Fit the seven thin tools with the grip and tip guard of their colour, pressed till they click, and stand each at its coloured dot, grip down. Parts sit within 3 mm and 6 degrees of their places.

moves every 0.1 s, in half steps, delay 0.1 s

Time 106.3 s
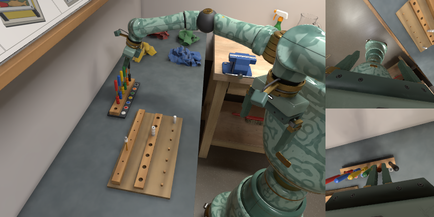C542 R462649485466594506518500598013e551585480 L564600341500600500459500591110e601545278

hold
R500498500
hold
hold
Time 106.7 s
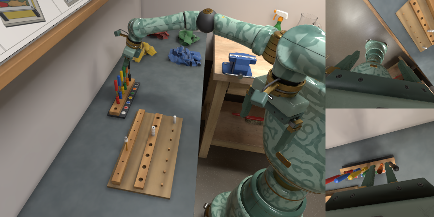C542 R461649485467594506518500598028e551585480 L564600341500600500459500591110e601545278

R512488497
R526474496
R539464491
R547464484
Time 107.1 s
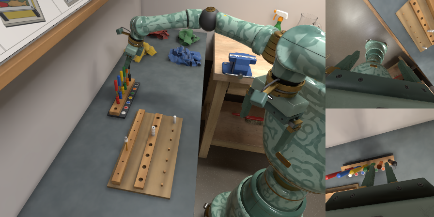C542 R465645484466594506518500598028e554585483 L564600341500600500459500591110e601545278

R551482466
R554506450
R557522437
R561528429
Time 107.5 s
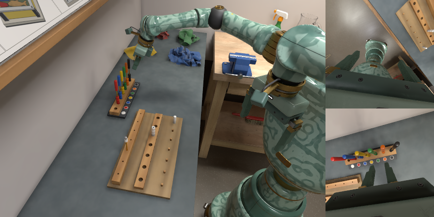C542 R477643476466594506518500598028e564585490 L564600341500600500459500591110e601545278

R562530425
R564532425500500500500
R564532427
R564532425
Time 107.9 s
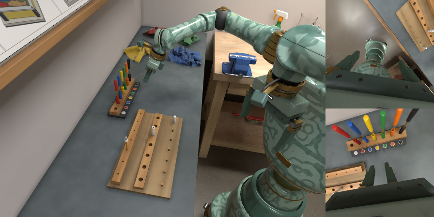C542 R491650460466594507518500598028e570587494 L564600341500600500459500591110e601545278

R564532425
R564532425
R564532425
R562530425
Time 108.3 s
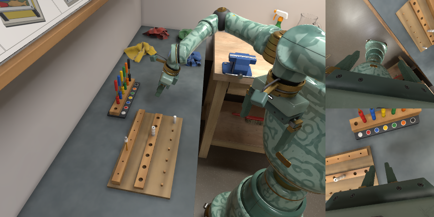C542 R505657443466594506518500598028e570588494 L564600341500600500459500591110e601545278

R562530425
R559530429e458496475
R548530444
R533526461
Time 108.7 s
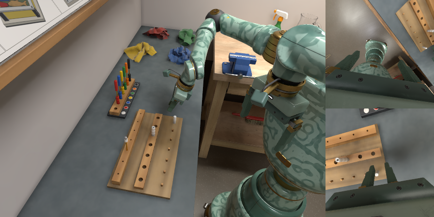C542 R518664428466594506518500598028e562588489 L564600341500600500459500591110e601545278

R521522480
R509516491
hold
hold
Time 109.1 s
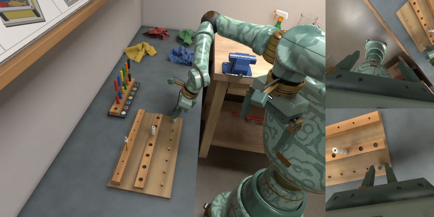C542 R522668424467594506518500598028e557589485 L564600341500600500459500591110e601545278

hold
R500504498
R500512496
R502528498
R502540500
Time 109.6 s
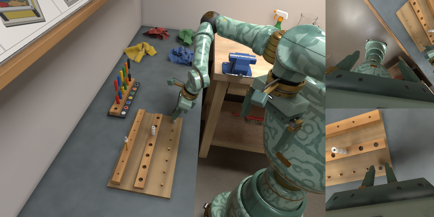C542 R522670423467594506518500598028e557589484 L564600341500600500459500591110e601545278

R502536500
R500524500
R500512500
hold
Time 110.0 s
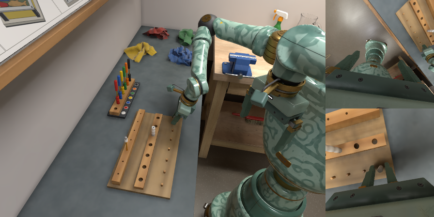C542 R522677423467594506519500598028e554591482 L564600341500600500459500591110e601545278

R502500500
R502500500500500500472
hold
hold
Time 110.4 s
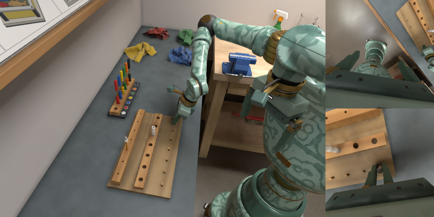C542 R522678424467594506518500598013e554592482 L564600341500600500459500591110e601545278

hold
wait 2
R500482500
R498464498
R491452491
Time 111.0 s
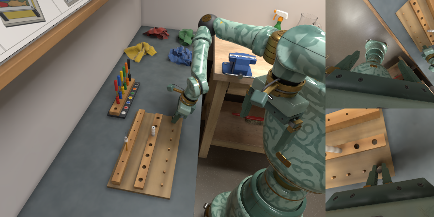C542 R522675423467594506518500598013e555591483 L564600341500600500459500591110e601545278

R478448480e489480493
R459452463e468476470
R442456446
R433456437
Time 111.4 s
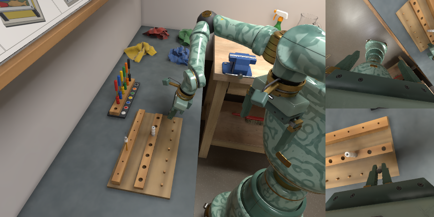C542 R515665417467594506518500598013e552587480 L565600341500600500459500591110e601545278

R431456435
R433456437
R433456439
R433458439
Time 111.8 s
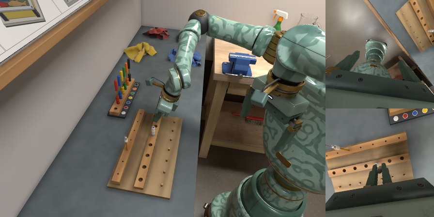C542 R500655403467594507519499598013e541583467 L564600341500600500459500591110e601545278

R433458437498500500500
R431456437e472476428
R433458439e476480426
R439466445
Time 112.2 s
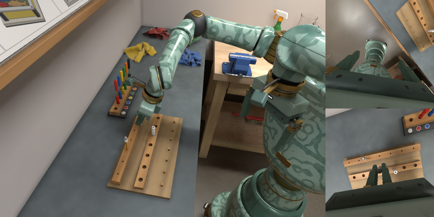C542 R484646390467594507519500598013e534578451 L564600341500600500459500591110e601545278

R448478454
R466494471
R483506483
R494508494
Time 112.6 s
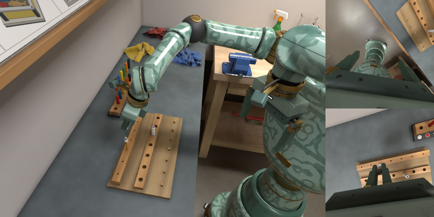C542 R474643381467594507519500598013e531578438 L564600341500600500459500591110e601545278

R498504500
R500502502
hold
hold
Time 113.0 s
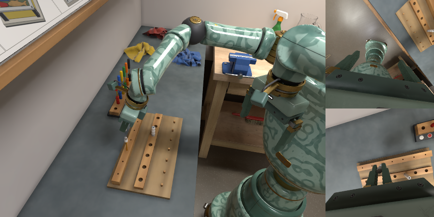C542 R473644380466594506518500598013e531578436 L564600341500600500459500591110e601545278

hold
hold
hold
R500500502
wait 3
R500508502
R500520502
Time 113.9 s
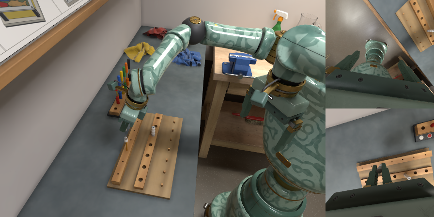C542 R473644380466594506518500598013e531579436 L564600341500600500459500591110e601545278

R500532500
R502540500
R502536500
R502528500
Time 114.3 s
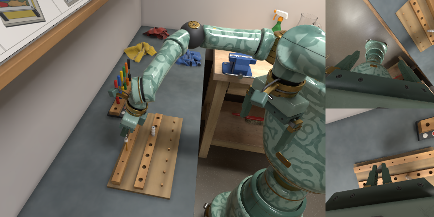C542 R473652381466594507519500598013e530582436 L564600341500600500459500591110e601545278

R500526500
R500530500
R502522500
R502522502
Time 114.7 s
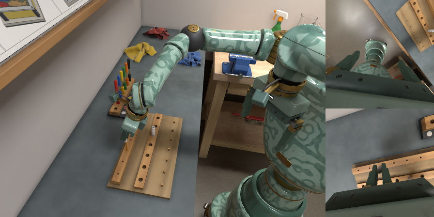C542 R473655380465594506519500598013e530585435 L565600341500600500459499591110e601545278

hold
hold
R500510504
R500502504500500498515
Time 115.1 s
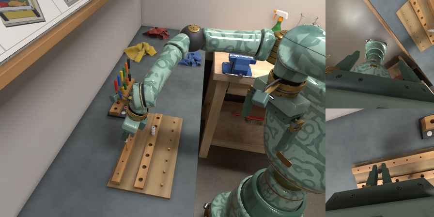C542 R473655380465594506518500598013e530585435 L565600341500600500459500591110e601545278

R500500502500500498500
hold
hold
R502496500
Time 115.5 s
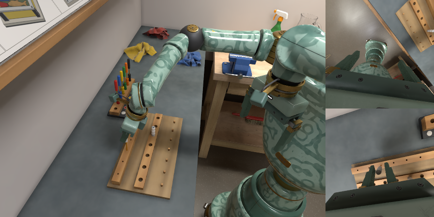C542 R473656381467594506518500598028e530585436 L564600341500600500459500591110e601545278

R500494500
R500490500500500500472
hold
hold
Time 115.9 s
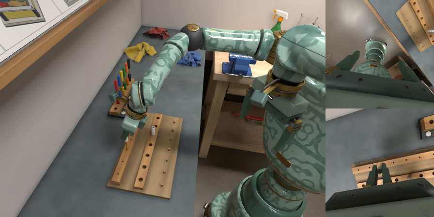C542 R473654380466594506518500598013e530584436 L564600341500600500459500591110e601545278

hold
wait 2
R500484502
R500468502
R502448502
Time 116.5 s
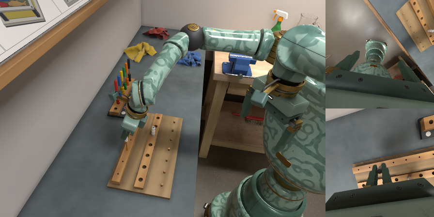C542 R473653380466594506518500598013e530584436 L564600341500600500459500591110e601545278

R504434502
R515442509
R526458520e511470533
R541474539e514474549
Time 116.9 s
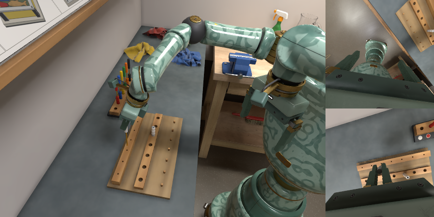C542 R475641381466594506518500598013e531578439 L564600341500600500459500591110e601545278

R558482552
R567484559
R569486561
R562492553
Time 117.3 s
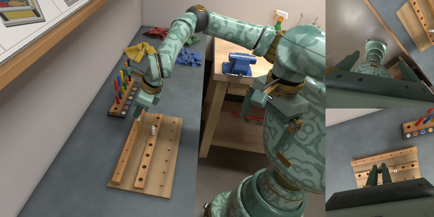C542 R486636392466594506518501598013e536573453 L564600341500600500459500591110e601545278

R554498544
R534506529
R517512515
R508510505
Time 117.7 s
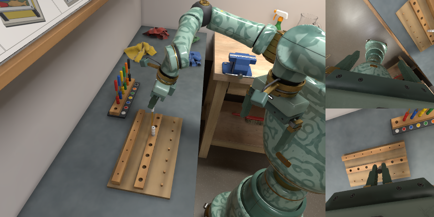C542 R497636401466594506518501598013e541574465 L565600341500600500459500591110e601545278

R504504502
hold
R500500500
R500500500
hold
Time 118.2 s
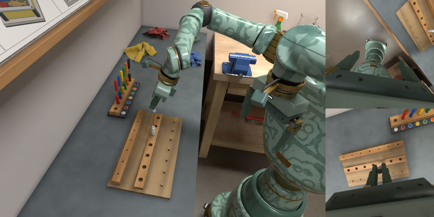C542 R498637402467594506519500598013e542574466 L564600341500600500459500591110e601545278

hold
R498506500
R496512500
R498516500
R500520500
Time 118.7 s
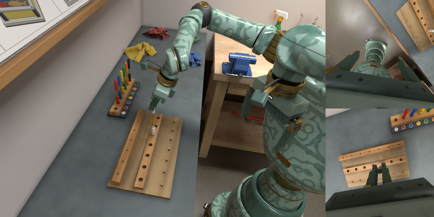C542 R498639402467594506519500598013e541575465 L564600341500600500459500591110e601545278

R500530500500498502500
R502538500
R502538500
R500544502
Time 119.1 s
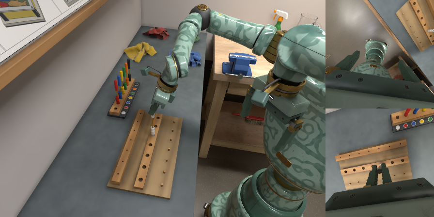C542 R498645402467594506518500598013e541577465 L565600341500600500459500591110e601545278

R498542502
R496538502
R498524502
R500520504
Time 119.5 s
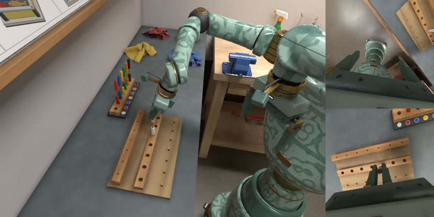C542 R498650402466594506518500598013e540580464 L565600341500600500459500591110e601545278

hold
R496520504500502498500
hold
hold
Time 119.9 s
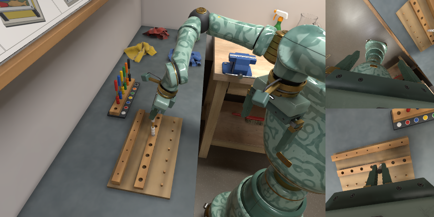C542 R498650402466594506518500598013e540580464 L565600341500600500459500591110e601545278

R498504504
R498486504
R496456502
R496432502e506468506
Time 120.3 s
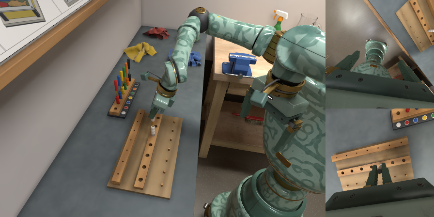C542 R497648402467594506518500598013e540580465 L564600341500600500459500591110e601545278

R487442513e509474509
R472466526e509490511
R449486542e509502515
R432496557
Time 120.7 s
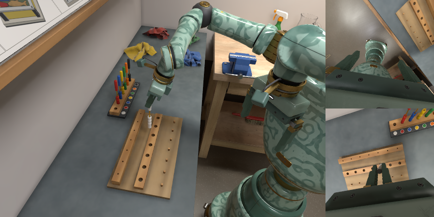C542 R492638406467594506518500598013e542575467 L565600341500600500459500591110e601545278

R427500564
R425500564
R425500564
R423500564
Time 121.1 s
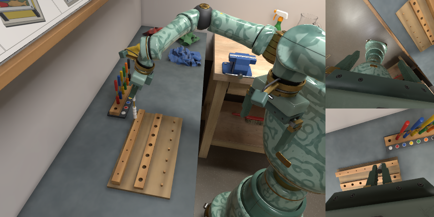C542 R476638420467594506518500598013e543578469 L565600341500600500459500591110e601545278

R423500564
R425502564
R436506553
R451510542500500502500
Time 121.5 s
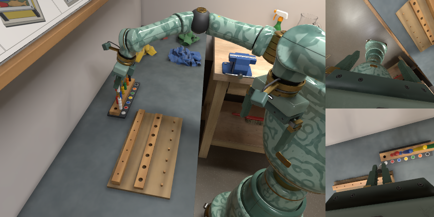C542 R459639434467594506518500598013e541580465 L564600341500600500459500591110e601545278

R472514524
R487518511
R496514502
hold
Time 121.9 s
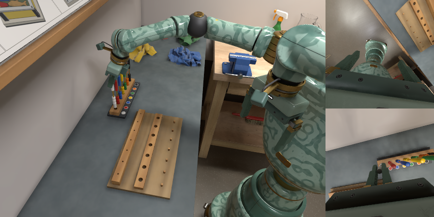C542 R453642439466594506518500598013e538583462 L564600341500600500459500591110e601545278

R502500500
hold
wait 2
R502504502
R502508504
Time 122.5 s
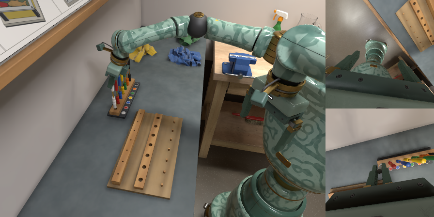C542 R453642439466594506518500598013e538583462 L564600341500600500459500591110e601545278

R502512502
R502516500e496500496
R500524500
R500526500
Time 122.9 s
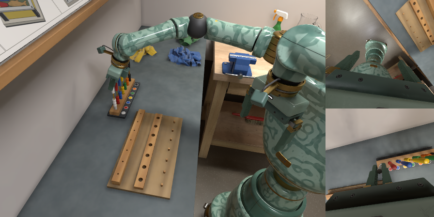C542 R453645439466594506518500598013e538584462 L564600341500600500459500591110e601545278

R502518500
hold
hold
hold
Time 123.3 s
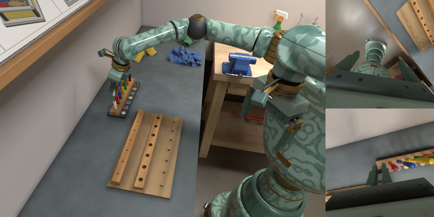C542 R453649439466594506518500598013e538585461 L565600341500600500459500591110e601545278

R500502500500500500515
hold
hold
hold
hold
